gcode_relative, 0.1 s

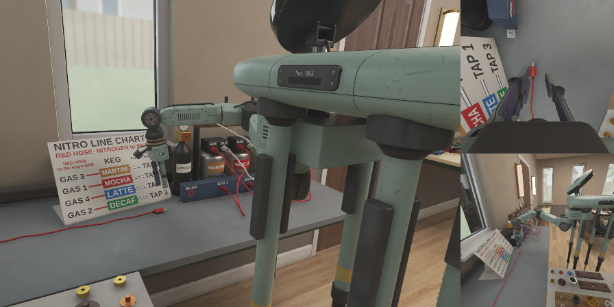R 700 172 872, -1 -15 -99, -100 -4 2, 29. Base. Camera -334 501 1271, 83 -50 -25, -50 -86 5

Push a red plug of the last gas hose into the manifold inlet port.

G91 G1 X2.1 Y5.0 Z-16.3 A-0.1 B-0.2 C-0.7 S29.4
